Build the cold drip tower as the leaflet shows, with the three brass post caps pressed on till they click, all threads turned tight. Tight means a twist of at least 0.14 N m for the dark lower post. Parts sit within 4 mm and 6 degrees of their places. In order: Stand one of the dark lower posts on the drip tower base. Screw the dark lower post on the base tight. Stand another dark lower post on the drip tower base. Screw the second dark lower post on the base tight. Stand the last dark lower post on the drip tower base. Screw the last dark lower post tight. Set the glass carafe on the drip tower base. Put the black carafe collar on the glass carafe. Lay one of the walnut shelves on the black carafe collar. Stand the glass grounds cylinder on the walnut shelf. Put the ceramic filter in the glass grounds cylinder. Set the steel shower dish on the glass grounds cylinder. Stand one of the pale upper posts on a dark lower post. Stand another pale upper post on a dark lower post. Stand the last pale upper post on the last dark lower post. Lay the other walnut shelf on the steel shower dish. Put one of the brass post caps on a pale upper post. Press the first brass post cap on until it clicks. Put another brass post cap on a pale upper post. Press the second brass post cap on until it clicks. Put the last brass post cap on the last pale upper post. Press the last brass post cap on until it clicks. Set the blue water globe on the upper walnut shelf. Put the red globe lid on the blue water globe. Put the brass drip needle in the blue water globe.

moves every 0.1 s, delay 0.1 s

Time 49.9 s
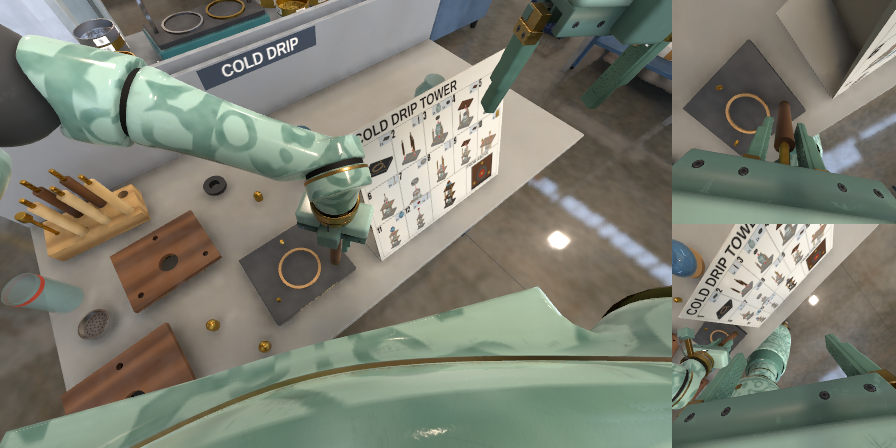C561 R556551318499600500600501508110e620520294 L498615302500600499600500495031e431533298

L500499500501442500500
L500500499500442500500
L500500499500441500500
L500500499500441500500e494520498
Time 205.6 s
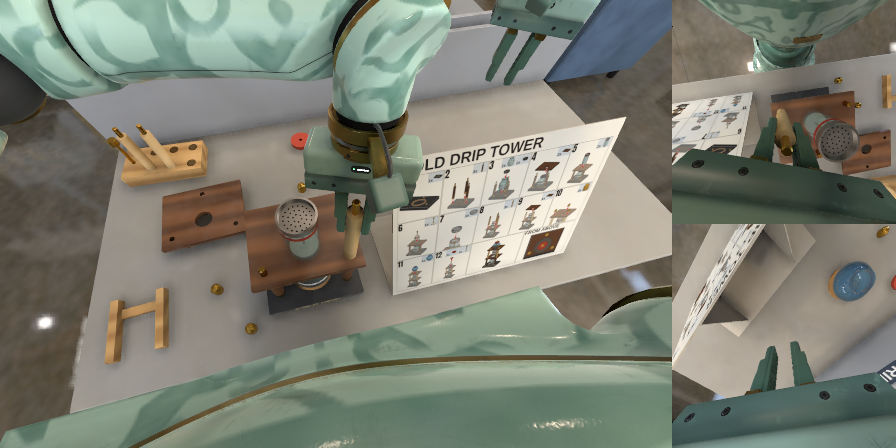C561 R567571360499600500407499535019e613521304 L504578293497598480401500513021e433525298

hold
hold
hold
hold
L500492500
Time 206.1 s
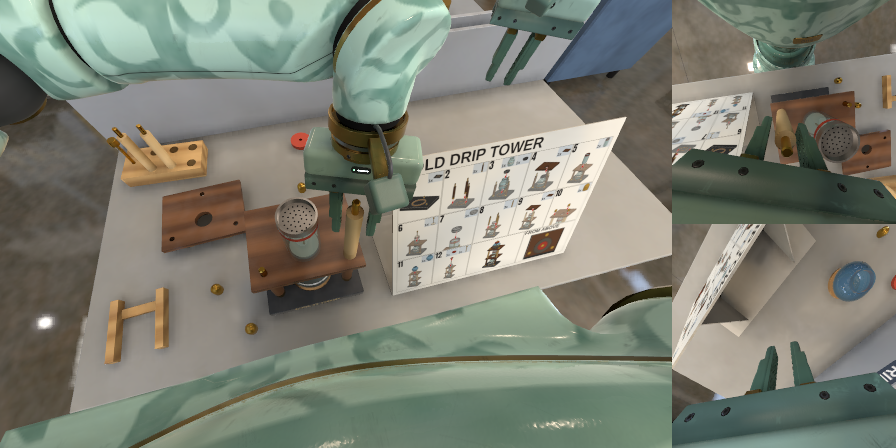C561 R567571360499600500407499535019e613521304 L504578292497598480401500513034e433525298

L500482500
L499468499
L500454499
L496447502500501500500
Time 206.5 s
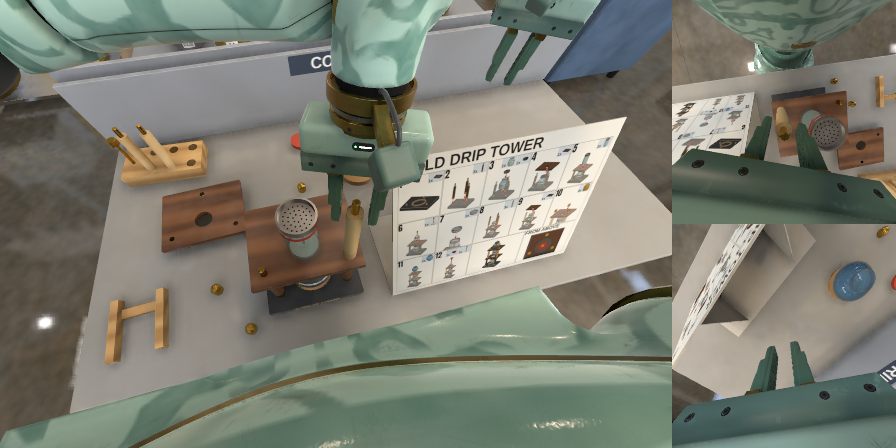C561 R567571360499600500407499536019e613521304 L504565292498598480401500513034e433516296

L490448506500504500506
L477457514500511500500
L463467522500519500500
L453479528500524500500
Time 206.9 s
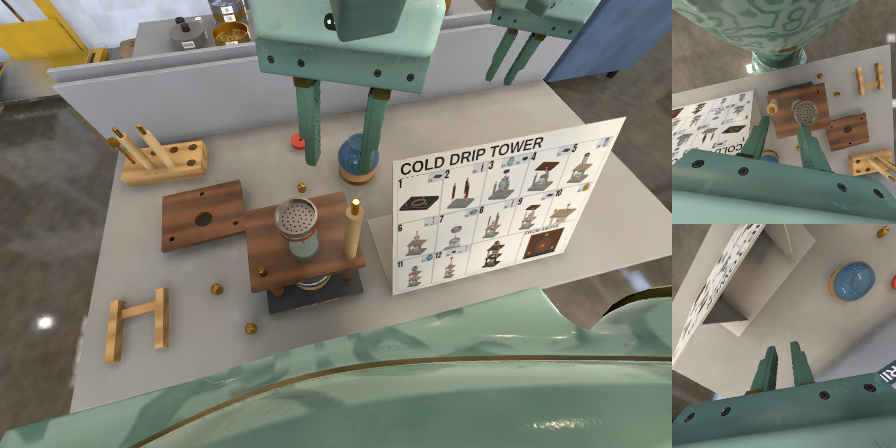C561 R567571360499600500407499535019e613521304 L494546298495598481404500529040e428502291

L448491532500526500500
L447500534500526500500
L446507534500527501500
L446512534501527501500
